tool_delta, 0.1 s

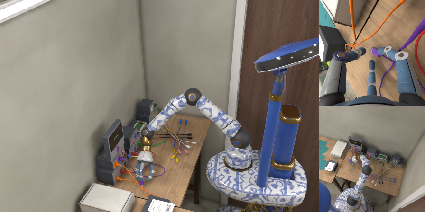R -149 1314 1321, -14 75 -65, 16 67 73, 33, tips 0 -24 146, 21 12 146, -21 12 146. Base. Camera 2189, -2 54 84, 100 4 0

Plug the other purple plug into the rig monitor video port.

R504499503501496495502t500498500i500501500m499501500 B500500500
